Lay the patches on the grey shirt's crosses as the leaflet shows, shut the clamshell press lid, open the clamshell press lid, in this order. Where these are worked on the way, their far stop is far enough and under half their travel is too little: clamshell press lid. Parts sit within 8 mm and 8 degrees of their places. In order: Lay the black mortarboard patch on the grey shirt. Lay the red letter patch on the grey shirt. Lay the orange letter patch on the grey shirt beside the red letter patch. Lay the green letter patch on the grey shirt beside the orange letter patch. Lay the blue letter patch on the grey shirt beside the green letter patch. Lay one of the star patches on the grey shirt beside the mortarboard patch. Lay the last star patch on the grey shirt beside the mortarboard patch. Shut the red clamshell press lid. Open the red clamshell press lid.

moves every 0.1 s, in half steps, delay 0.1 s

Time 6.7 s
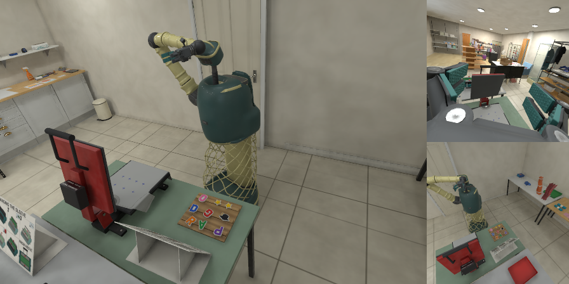C534 R425580600420507441442513581112e387571719

hold
R503498492501496502500
R505496482501492506500
R507492468502486510500
R512488455503480516500e475512474
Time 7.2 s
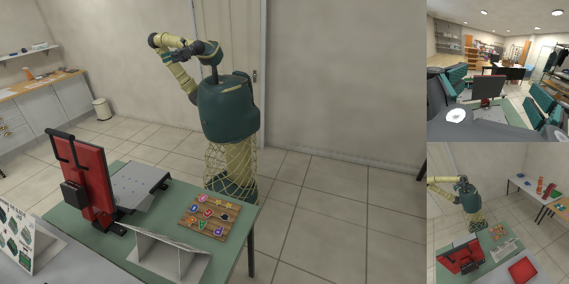C534 R426579597422505438438510578112e387572718

R522484442504474523500e454524453
R527480429505466531500e454526453
R535478423507460539500e465520466
R549480425506458543500e471518474
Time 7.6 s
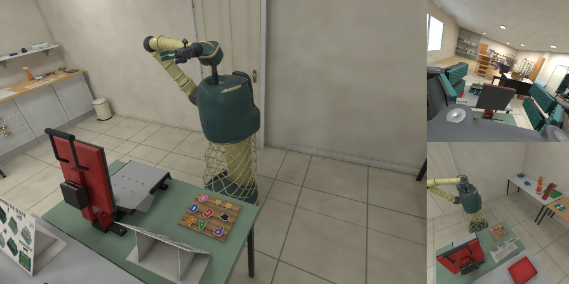C534 R431575583437495422422494563112e380575710

R556484431504458549500
R558490434505458550500
R560498444504460553500
R563504454502462554500
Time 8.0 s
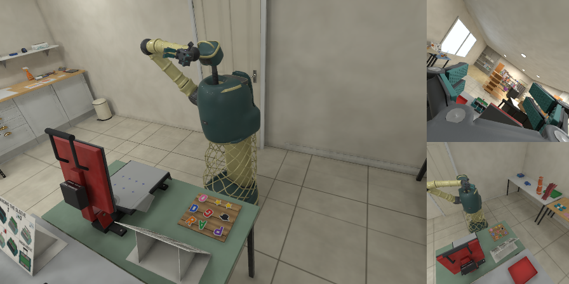C534 R443572568468482407415462537112e375579704

R566510461503464556500
R565518468503464556500
R563528474502464554500
R559534480501466555500
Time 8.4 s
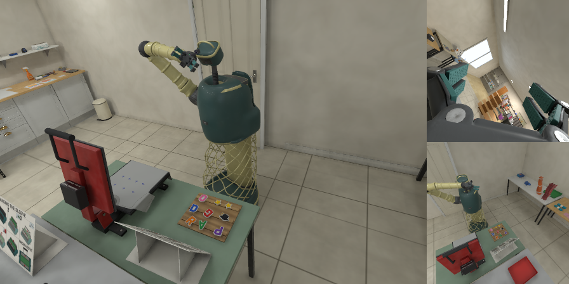C534 R458575560502478402432428515112e371581700

R557542485500468557500
R555550490500468557500
R551556497500468557500
R544562500500468557500
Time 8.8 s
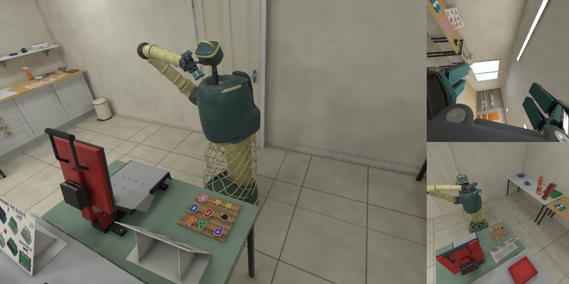C534 R470585557532485407466406503112e369583698

R539570504497470556500
R535576508497470556500
R526580510499470555500
R519584513500470557500
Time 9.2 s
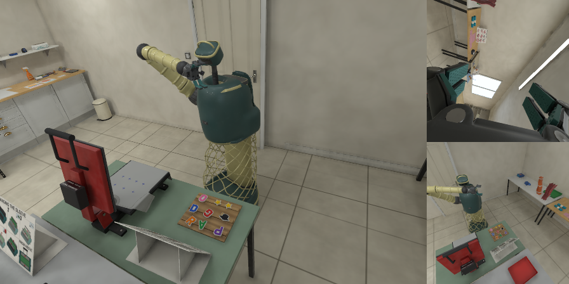C534 R478600558555503417508400502112e368584696

R509590516500468557500
R503592516499468555500
R493594519498470554500
R487594519499470555500
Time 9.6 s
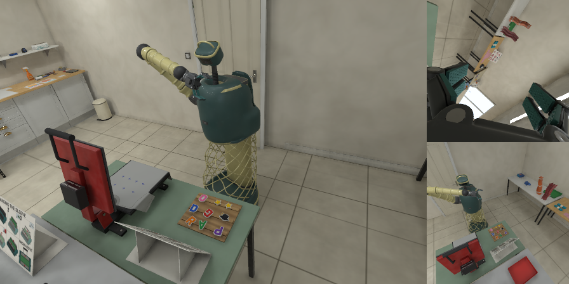C534 R480620562567528431548413511112e368584695

R479596522499468555500e501500488
R471598522501468555500e499500487
R459596521502468554500
R452594524502468554500
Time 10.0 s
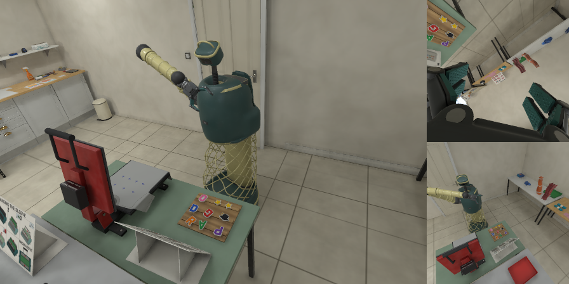C534 R474642567565554447574439528112e368585693

R447590524502468554500
R440586523504468553500
R431580522506470552500
R426576520508470551500
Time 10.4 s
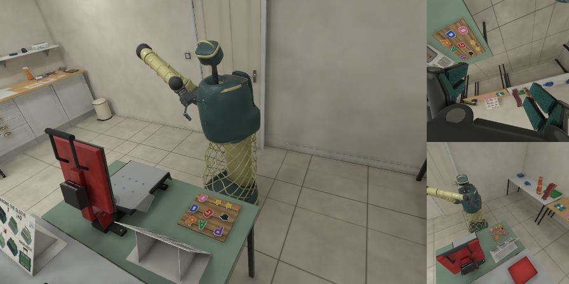C534 R461662572550578462583471548112e369584691

R422570522508470551500e521486488
R415564521510470550500
R410556519512470551500
R407550518512470551500
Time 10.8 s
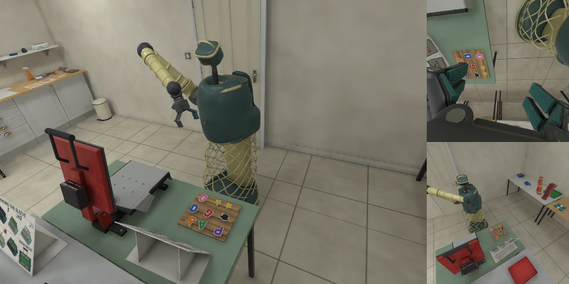C534 R443677577524594476574498567112e372582689

R405544519514472551500
R401536519517472552500e538476483
R398528518519474551500e541476479
R396520517519474553500e547474479
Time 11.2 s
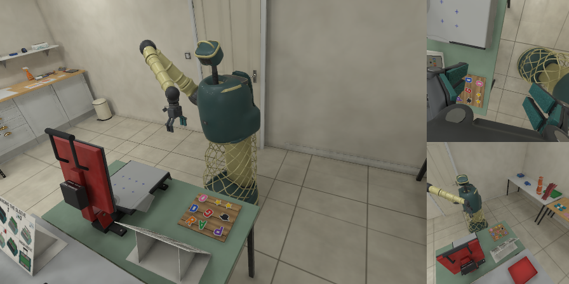C534 R421687581491599489554514583112e378578686

R394510517522474554500e555472475
R394502517525476555500e559470471
R397492516527480554500e564470467
R404482515528482551500e565474464
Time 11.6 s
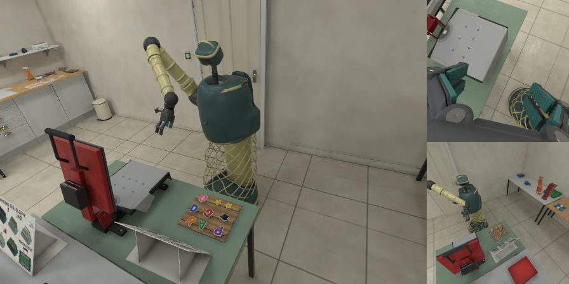C534 R397689585455589500530515594112e387573681

R419478515526486548500e563476465
R435476512523490542500e557480465
R453478508517492532500
R468484506513496523500
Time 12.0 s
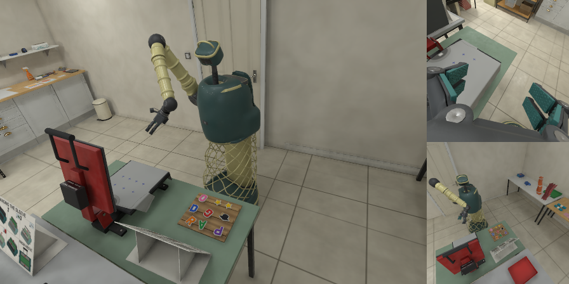C534 R379685588429570509517505599112e399568674

R479488507509498516500
R486490504506498513500
R492494501503500507500
hold
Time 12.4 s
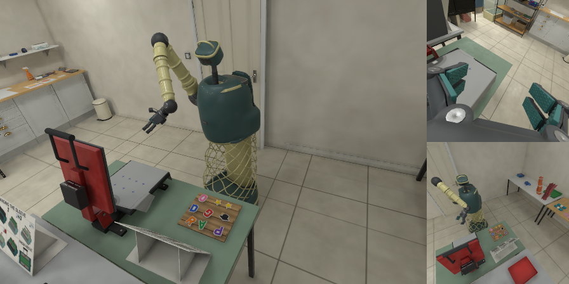C534 R375682589421561511514500599112e405567671

hold
hold
B500500502
B500500507
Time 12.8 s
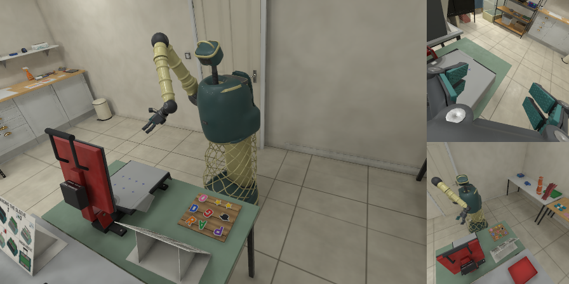C534 R374682589421560512514500599112e406567671

B500500513
B500500520
B500500526
B500500532
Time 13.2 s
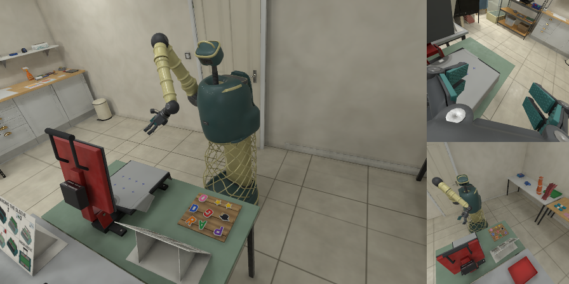C534 R379682583421561508510500600112e406567667

R501500497 B500500539
B500500545
B500500550
R502498499 B500500555
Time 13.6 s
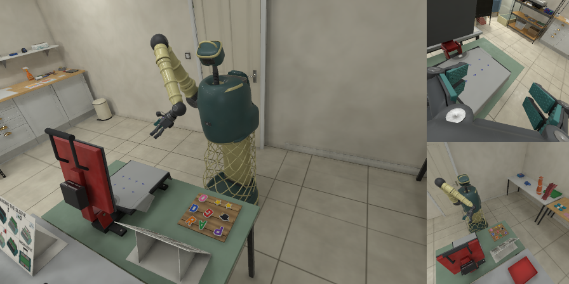C534 R391682568420560498497500600112e408567656

B500500560
B500500564
R502500499 B500500568
B500500572
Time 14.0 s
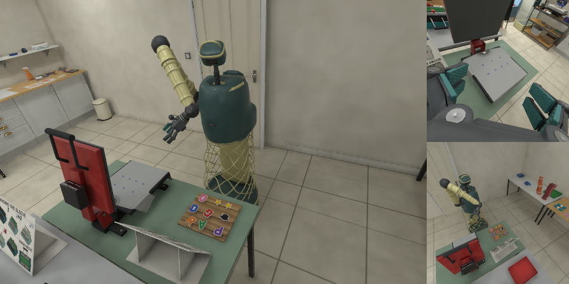C534 R413682549422561483478500598112e413567639

B500500575
R503500501 B500500578
B500500580
B500500581
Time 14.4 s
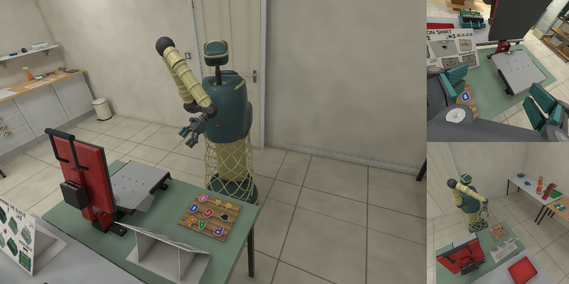C534 R446682532429561465456500590112e423567619

R500500500500498500500 B500500583
B500500583
B500500582
B500500582
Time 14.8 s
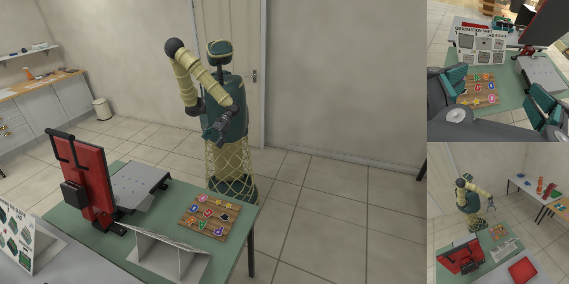C534 R484682523440561448434500575112e440567602

B500500581
B500500580
B500500578
B500500575
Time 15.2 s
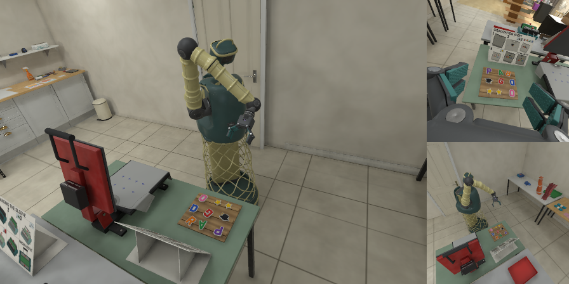C534 R522682523455561434417500556112e460567589

B500500572
B500500568
B500500564
B500500560
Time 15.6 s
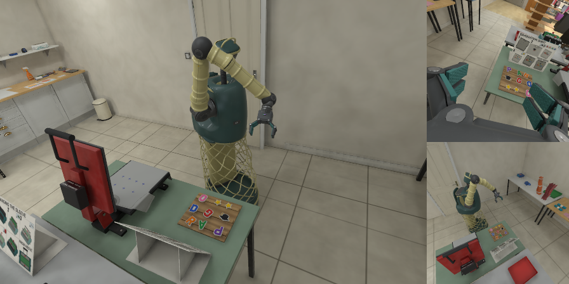C534 R554682531470560426407500537112e480567582

B500500555
R498498501 B500500550
B500500544
B500500538
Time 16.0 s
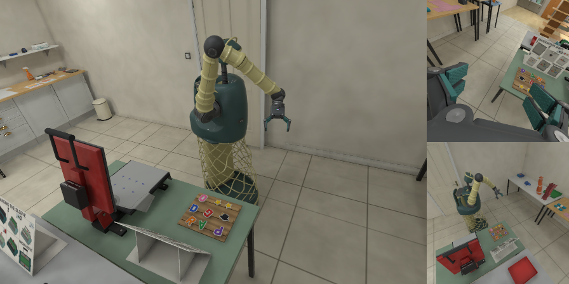C534 R577682542483560422402500521112e496567579

R499500498 B500500532
B500500526
B500500520
R498500501 B500500513
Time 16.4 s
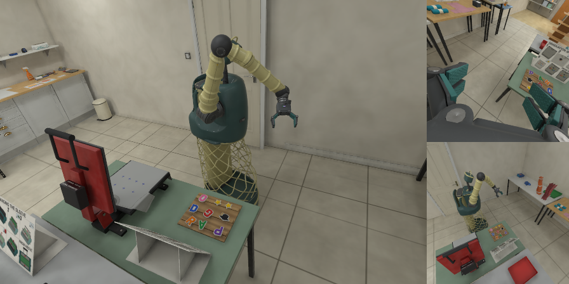C534 R589682550490560421401500512112e506567579

R497500499500502500500 B500500506
hold
hold
hold
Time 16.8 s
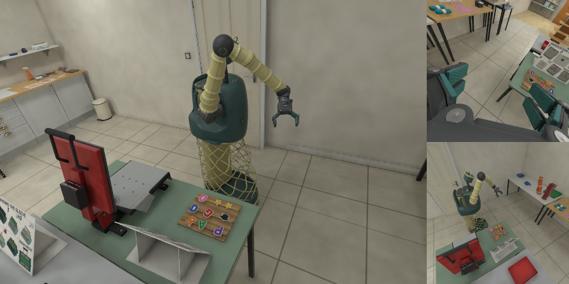C534 R591682551491560421401500511112e509567580

hold
B502500500
B508500501
B516500501
B524500501
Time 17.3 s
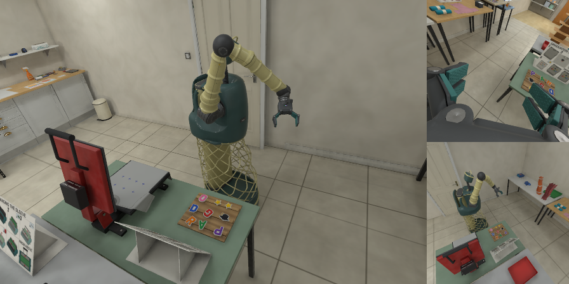C534 R592682550491560421401500511112e510567578

B531500502
B538500503
B545500504
B550500504
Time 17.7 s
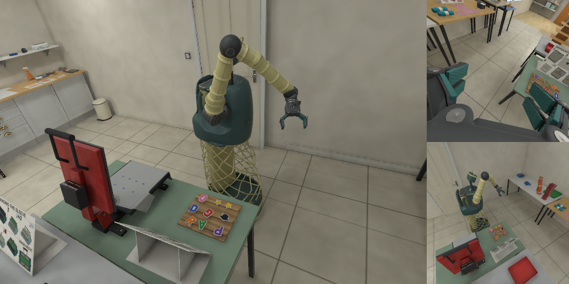C534 R602682541492560421401500510112e520567569

B556500504
B561500504
B564500505
B567500505
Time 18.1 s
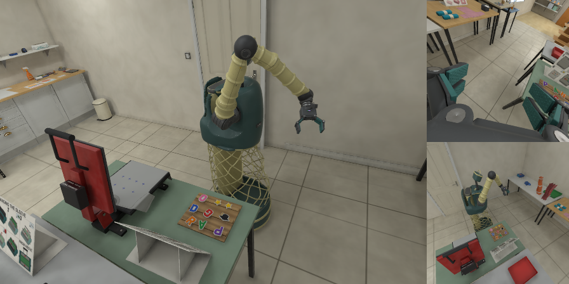C534 R621682525493560421400500509112e538567551

B569500505
B569501505
B569501505
B569500503
